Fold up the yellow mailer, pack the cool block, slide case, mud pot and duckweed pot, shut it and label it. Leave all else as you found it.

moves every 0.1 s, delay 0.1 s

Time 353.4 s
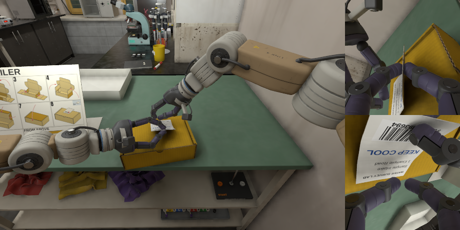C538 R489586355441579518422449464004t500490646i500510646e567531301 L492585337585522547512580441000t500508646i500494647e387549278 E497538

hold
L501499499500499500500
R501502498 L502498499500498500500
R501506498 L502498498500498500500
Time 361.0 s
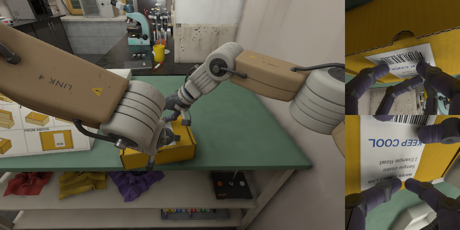C538 R488591356440578518422449463003t500491645i500510646e567534302 L494593337509573568401499515034t500526646i500475647e446507285 E497538

L502505490i500497500
hold
hold
hold
R501499498
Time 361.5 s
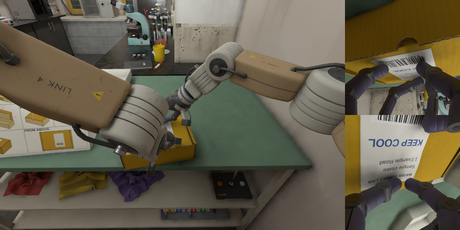C538 R488591356440578518422449463003t500491645i500510646e567534302 L494593335509573568401499515034t500526646i500475646e447506284 E497538

R499495498 Li500498501
R489493498
R480495497t500491502 Lt500500499
R482502497t500496500
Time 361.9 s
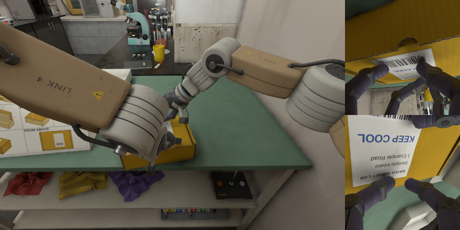C538 R484589355441579518422449464014t500480649i500510646e562532301 L494593335509573567401499515034t500526646i500475646e447506284 E497538

R492508498t500500499
R498510498t500501500 L501504496i500500501
R501509498t500500501 Lt500495499i500507498
R506507498t500499502 Lt500490498i500514496
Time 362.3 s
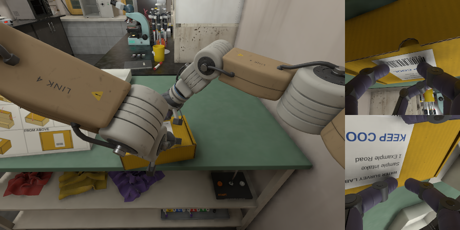C538 R482590356441579518422450464007t500487646i500510646e560533301 L494593335510573567401499515034t500527645i500476646e447506284 E497538

R511506499 Lt500487497i500518494
R515504500 Lt500490498i500511497
R518502501 Lt500505502i500488503
R518502501t500491503 Lt500511504i500484505
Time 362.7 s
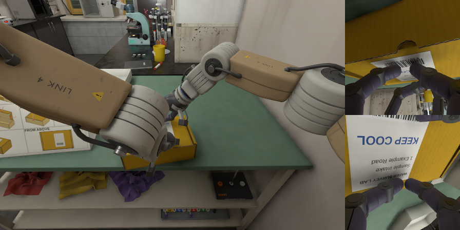C538 R487591356441579518422449463001t500493645i500510646e564534302 L494593335509574567401499515009t500517643i500491642e447506284 E497538

R518502501t500490503 Lt500512504
R517502502 Lt500512504
R515503502t500489504 Lt500512503i500495502
R508503500 Li500495501
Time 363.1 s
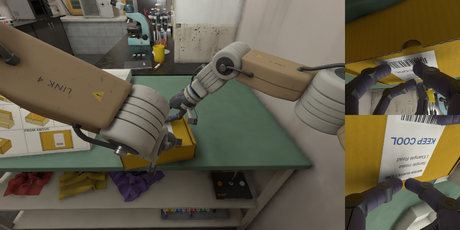C538 R494591358440578518422449463001t500492645i500510646e571534303 L495593335510574567401499515029t500522645i500477646e447506284 E497538

Rt500489504 Lt500512502
Rt500488504 Lt500511502i500495501
hold
R502501499t500481504i500506500 L498502499t500516502i500490501
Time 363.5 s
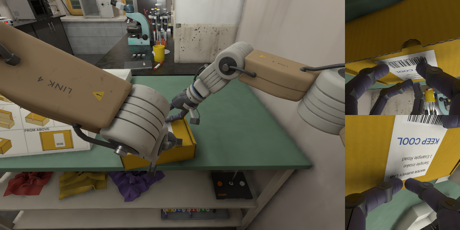C538 R495591358440578518422449463001t500492645i500510646e571535303 L495593335510574567401499515034t500526646i500475646e447506284 E497538

R503493499t500466502i500518500 L497493498t500530500i500476500
R505485498500500499500t500454499i500529500 L494482496499501499500t500530498i500474499e489486494
R511481496502499497500t500452496i500528500 L485474493499503499500t500511498i500487499
R518480495504497494500t500463494 L475473490499506500500t500494499i500499499
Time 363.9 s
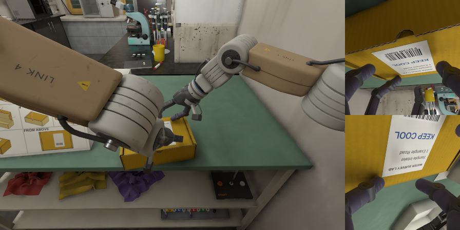C538 R496587357441579518422450463052t500461646i500530647e572532302 L493588333511574566401500516084t500555646i500454647e445503282 E497538

R524481495505496491500t500486497 L465476489499509500500t500489501i500505500
R529482494507495489500t500512503e511475494 L458477488499511500500
R532483494508494488500t500520504i500501500e514476493 L456478487499511500500t500496500
R536484493508493487500t500517503 L455478487499511500500
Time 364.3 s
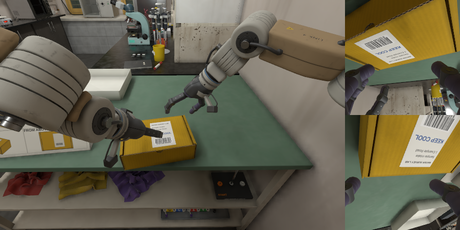C538 R508579356451584522418465454083t500444644i500543646e578524300 L477577329519575563405500530072t500545646i500456646e423495278 E497538

R537485493508493486500 L455479487498511501500t500499500
R537485494508493486500 L455478487498512501500e434510465
R536485494508494486500 L456478488499512500500e441515461
R534486494508494487500e511479488 L459480489499511500500
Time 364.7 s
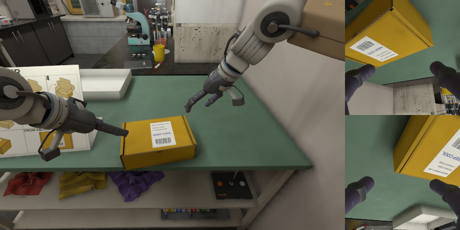C538 R527572354468590531420492441071t500456646i500543647e588513295 L456567323531576557412500548070t500544646i500457646e387498260 E497538

R522491495505496492500e506484491 L475487492
R508497497501499497500 L492495497499502501500
hold
hold
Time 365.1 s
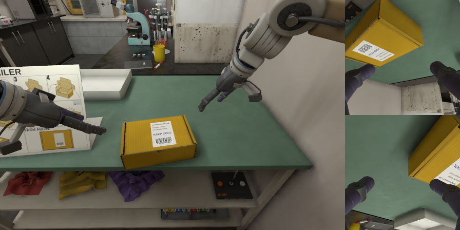C538 R533570353474590534421500438071t500456646i500543647e590509292 L449564321534576555415500553070t500544646i500457646e380501254 E497538

hold
R500498498
R500498499 L500498498
R500498499
